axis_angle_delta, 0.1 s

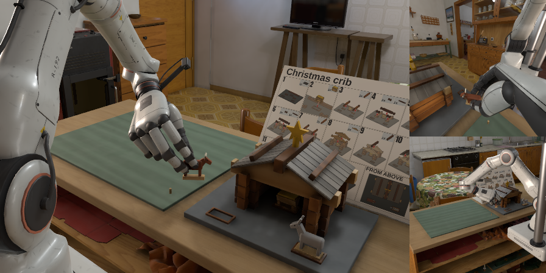R 492 57 105, 11 -59 -80, -87 -45 21, 14, tips 21 48 177, 34 81 179, 9 85 178, -14 61 79, -31 60 72. Base. Camera -101 -455 502, 72 57 -39, 62 -78 1

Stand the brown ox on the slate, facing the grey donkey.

position: -0.8 -3.0 -0.4; rotation: -0.15 0.08 -0.99 9.6; gripper: 0.0; thumb: 0.1 1.0 -0.3; index: -0.1 -0.6 -0.2; middle: -0.1 -0.4 -0.2; ring: 0.0 0.0 0.0; little: 0.1 0.0 0.0
base: 0.0 0.0 0.0
